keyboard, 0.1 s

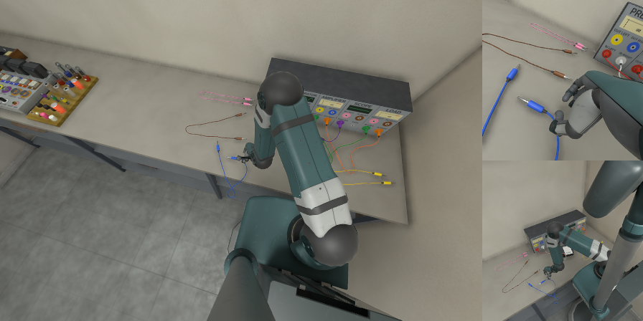R 12 865 416, -39 92 -1, 15 8 99, 12, tips 17 27 107, 17 66 108, 7 44 75. Base. Camera 1756, 0 91 41, 100 0 0

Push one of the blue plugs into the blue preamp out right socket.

> a11 f5 s6 i1 q3 l1
